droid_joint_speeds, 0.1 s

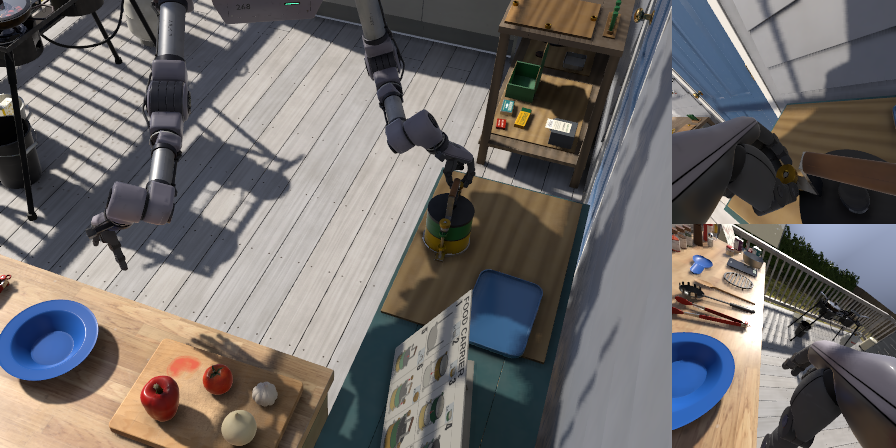R joints 53 6 33 -20 -109 142, 577 -420 261, 13 -3 -99, -84 -53 -9, 96, tips 15 -12 123, 26 105 124, 5 106 125, -16 106 122, -40 102 103. L joints -10 16 100 -23 -91 110, 344 472 153, 17 4 -98, 24 -97 0, 20, tips 15 -30 124, 22 -65 125, 5 -65 125, -11 -40 61, -27 -37 56. Torso joints 708. Base. Camera 1771 -82 1500, -70 11 -71, 14 99 1

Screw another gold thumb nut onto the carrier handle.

[0.01, 0.00, -0.01, 0.00, 0.00, 0.00, 0.00, 0.000, 0.000, 0.000, 0.000, 0.000, 0.000, 0.000, 0.000, 0.000, 0.000, 0.000, 0.000, 0.000, 0.000, 0.000, -0.73, 0.66, 0.39, 0.71, 1.45, -1.25, 0.94, 0.000, 0.000, 0.000, 0.000, 0.000, 0.000, 0.000, 0.000, 0.000, 0.000, 0.000, 0.000, 0.000, 0.000, 0.000, 0.000, 0.000, 0.000, 0.00]
